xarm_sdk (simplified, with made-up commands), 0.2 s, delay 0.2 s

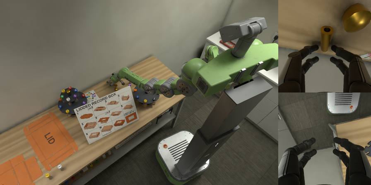R 373 -264 148, 0 0 -100, 0 100 0, 46, tips 18 -31 146, 18 31 147, -18 31 147, -18 -31 147. L 718 455 29, 52 33 -79, -54 84 0, 32, tips 18 24 147, 18 -24 146, -18 -24 146, -18 24 146. Base. Camera -383 772 1324, 54 -30 -79, -44 -90 4
right.set_servo_cartesian([373.2, -264.4, 147.6, 180.0, -0.1, 180.0])
right.set_gripper_position(308)
right.move_thumb(18.4, -30.7, 146.3)
right.move_index(18.4, 31.0, 146.5)
right.move_middle(-18.4, 31.0, 146.5)
right.move_ring(-18.4, -31.0, 146.5)
left.set_servo_cartesian([718.3, 455.3, 28.9, -179.8, 37.7, -147.3])
left.set_gripper_position(214)
left.move_thumb(18.3, 24.1, 146.6)
left.move_index(18.4, -23.6, 146.2)
left.move_middle(-18.4, -23.6, 146.3)
left.move_ring(-18.4, 23.6, 146.2)
base.move(0.0, 0.0, 0.0)

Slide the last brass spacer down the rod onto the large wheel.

right.set_servo_cartesian([373.0, -264.5, 147.6, 180.0, -0.1, 180.0])
right.set_gripper_position(311)
right.move_thumb(18.4, -30.9, 146.3)
right.move_index(18.4, 31.4, 146.6)
right.move_middle(-18.4, 31.4, 146.6)
right.move_ring(-18.4, -31.4, 146.6)
left.set_servo_cartesian([718.9, 455.3, 25.7, -179.7, 37.8, -147.3])
left.set_gripper_position(211)
left.move_thumb(18.3, 22.9, 146.6)
left.move_index(18.4, -23.1, 146.4)
left.move_middle(-18.4, -23.2, 146.4)
left.move_ring(-18.4, 23.2, 146.4)
